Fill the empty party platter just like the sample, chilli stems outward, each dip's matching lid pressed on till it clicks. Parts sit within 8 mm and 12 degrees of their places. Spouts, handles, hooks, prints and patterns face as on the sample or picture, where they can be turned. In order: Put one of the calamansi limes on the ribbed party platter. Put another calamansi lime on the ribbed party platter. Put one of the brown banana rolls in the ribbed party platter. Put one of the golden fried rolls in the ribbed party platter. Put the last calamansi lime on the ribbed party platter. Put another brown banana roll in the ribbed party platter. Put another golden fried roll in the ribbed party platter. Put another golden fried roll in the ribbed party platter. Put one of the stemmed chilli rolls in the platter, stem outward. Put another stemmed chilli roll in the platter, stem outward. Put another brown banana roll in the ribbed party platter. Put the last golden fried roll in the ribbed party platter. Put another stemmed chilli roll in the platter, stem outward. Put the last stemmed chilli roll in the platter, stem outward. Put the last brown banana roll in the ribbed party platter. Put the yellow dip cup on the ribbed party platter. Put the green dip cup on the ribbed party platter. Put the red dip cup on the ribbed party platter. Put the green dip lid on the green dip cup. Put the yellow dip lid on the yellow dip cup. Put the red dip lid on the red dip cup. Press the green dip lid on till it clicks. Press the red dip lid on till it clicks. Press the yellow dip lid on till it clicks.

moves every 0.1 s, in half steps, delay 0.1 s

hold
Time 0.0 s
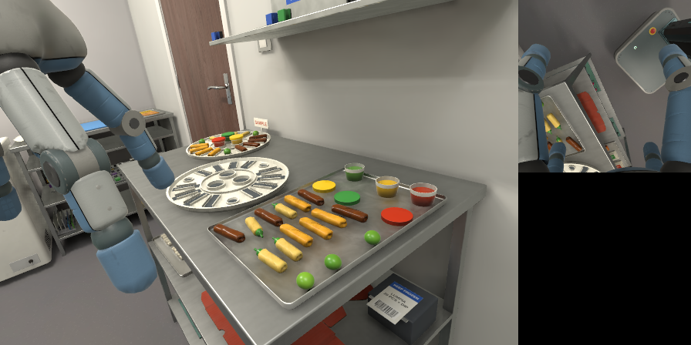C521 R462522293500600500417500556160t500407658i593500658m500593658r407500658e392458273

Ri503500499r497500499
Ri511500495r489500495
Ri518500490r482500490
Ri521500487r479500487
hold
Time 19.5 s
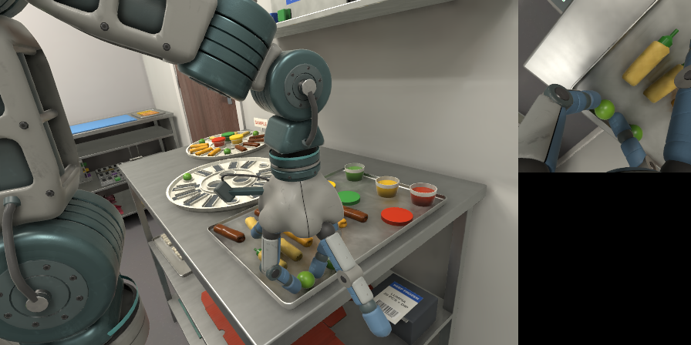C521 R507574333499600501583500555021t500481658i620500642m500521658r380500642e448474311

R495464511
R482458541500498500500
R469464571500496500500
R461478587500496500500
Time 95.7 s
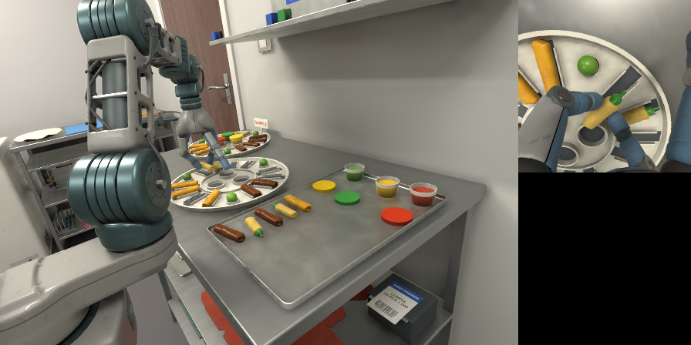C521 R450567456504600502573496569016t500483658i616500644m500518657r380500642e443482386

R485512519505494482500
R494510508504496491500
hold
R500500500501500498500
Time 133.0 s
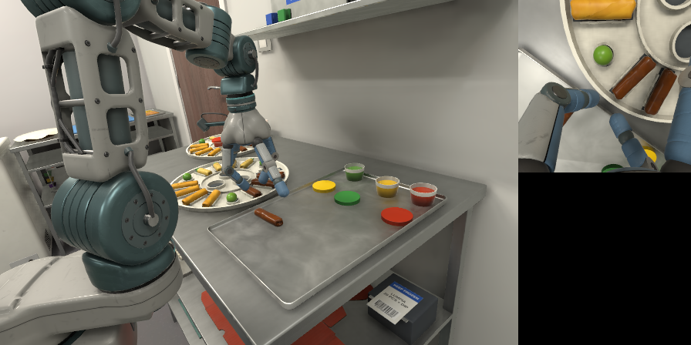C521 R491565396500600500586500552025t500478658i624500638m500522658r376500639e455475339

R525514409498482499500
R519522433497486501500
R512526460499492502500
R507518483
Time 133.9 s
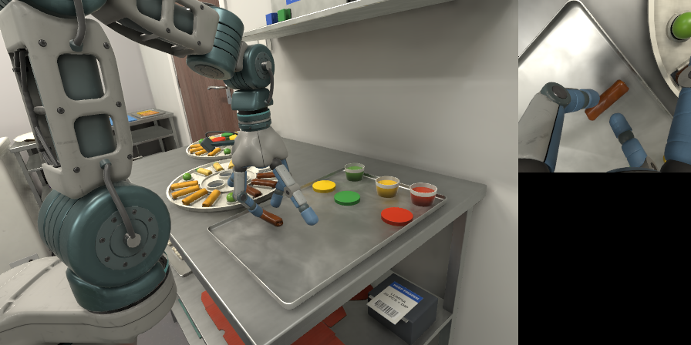C521 R495570381500600500580500561025t500478658i624500638m500522658r376500638e454475330

R501516503503500502500
R502518501505500503500
R501516498505500503500
R501512498
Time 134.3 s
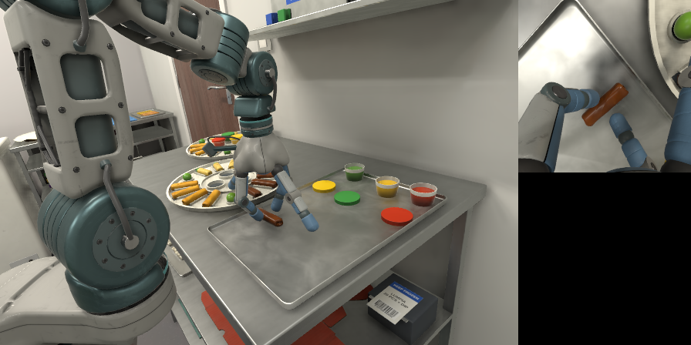C521 R495573381498600503579500561025t500478658i624500638m500522658r376500639e455475331

R501510498502500501500
R500506500502500501500
hold
hold
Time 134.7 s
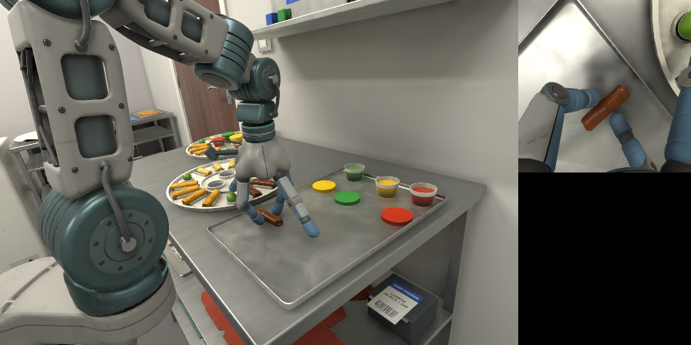C521 R495575381497600504579500561025t500478658i624500638m500522658r376500638e456475331

hold
Rt500505500m500495500
R501498498
Rt500505500m500495500
Rt500503500
Rt500502499i499500501m500496498r501500501
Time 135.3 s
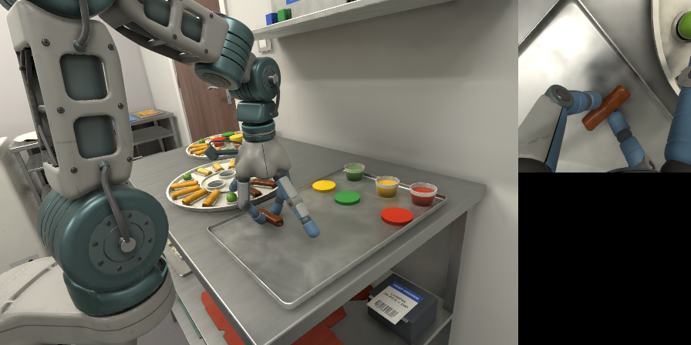C521 R495574381497600504579500561018t500482658i624500638m500519658r376500638e456475331

Ri498500502r502500502
Ri497500503r503500502
Rr502500502
Ri498500502m500498499r502500502
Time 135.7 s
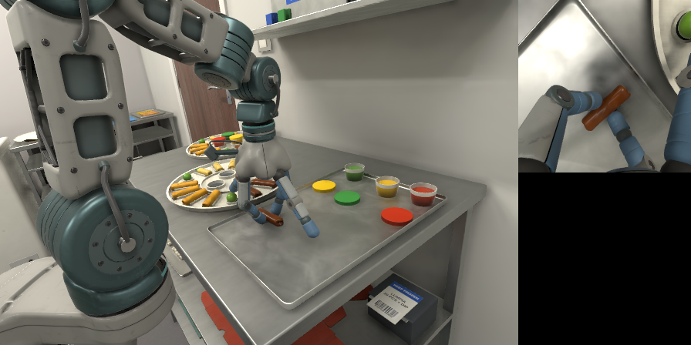C521 R496574381497600504579500561017t500482658i622500640m500518658r378500640e456475331

Rr504500503
R500498500r502500502
R500492500
R499476504500498500500r502500501
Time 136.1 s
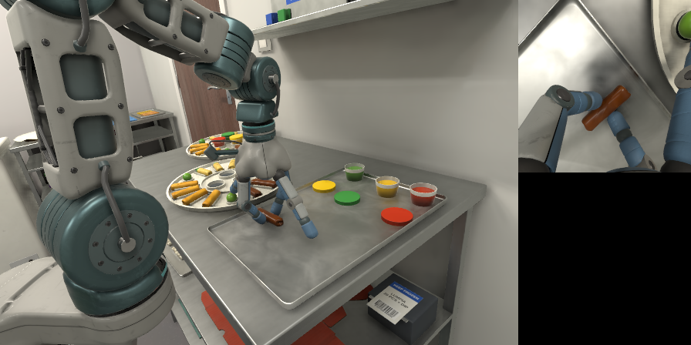C521 R495574381497600504579500561017t500482658i620500641m500519658r382500643e456475331

R502460516500492500500r501500500
R503458550498474499500
R503464589498454499500r501500501
R503480613498442499500
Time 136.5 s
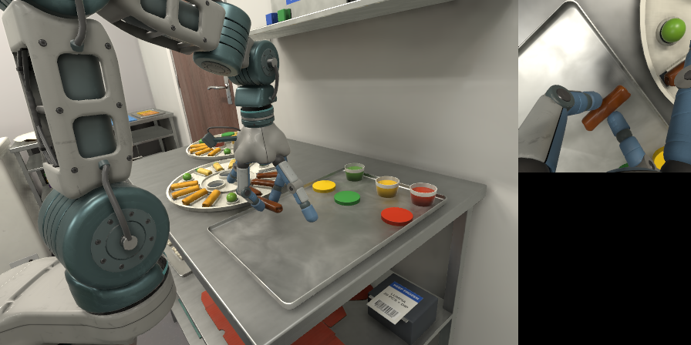C521 R496566388497600503571500571017t500482658i620500642m500519658r382500643e457475336

R505492617499440497500
R505498617499440497500e534524593
R504500619499438497500e530528595
R504502619499438497500e523532598
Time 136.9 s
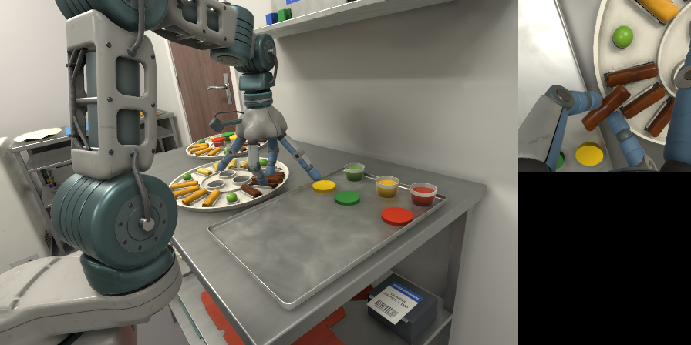C521 R497564410497600501539500592017t500482658i620500642m500519658r384500645e462478351

R504502619501440496500
R504506616501442496500
R503512606502444497500
R502522579502458497500
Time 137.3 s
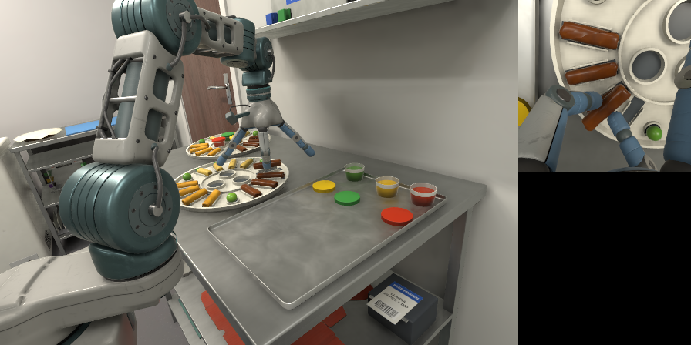C521 R498565435498600499495501600017t500482658i620500642m500519658r384500645e466486372

R502526547502476497500
R503518521502490497500
hold
hold
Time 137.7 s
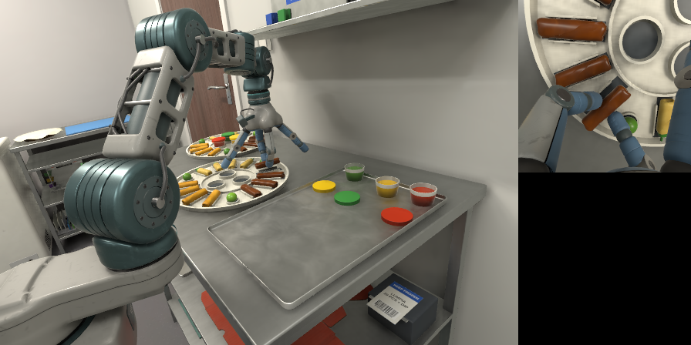C521 R498570447500600499473501596017t500482658i620500642m500519658r384500645e467492383

hold
R499508497502504501500
R499516494502508501500
R501516496
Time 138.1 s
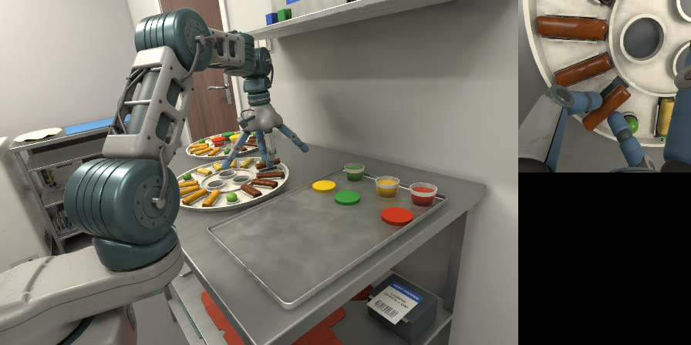C521 R498571446500600500475500597017t500482658i620500642m500519658r384500645e467492382

R500512500
hold
hold
hold
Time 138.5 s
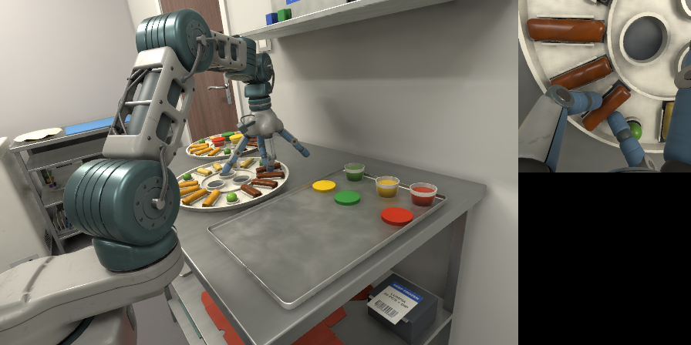C521 R498573446500600500477500597017t500482658i620500642m500519658r384500645e468492382

R500502500t500501499m500499499
Rt500499500m500501500
Rt500498500m500502500
R502498497t500495500m500504500
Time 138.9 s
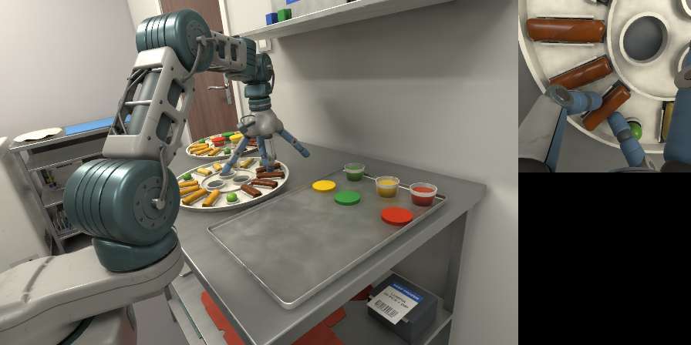C521 R498573446500600500476500597019t500482657i620500642m500520658r384500645e468492382

R512488489500506500500t500488500i501500499m500510500r498500498
R525478478503512499500t500483500i502500498m500515500r495500496
R545472463506520499500t500487500i503500497r494500495
R562470448507526497500r495500495
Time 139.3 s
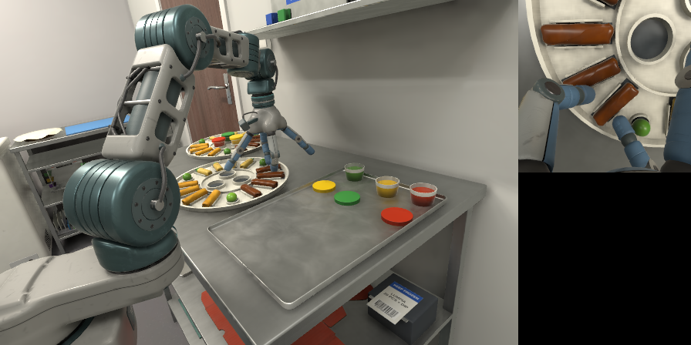C521 R503569442501600502484498599047t500466657i622500640m500532658r380500641e469490378

R572478435509532497500i502500498r497500497
R574488434509534497500r498500498
R575494435508534496500
R577498436508534496500
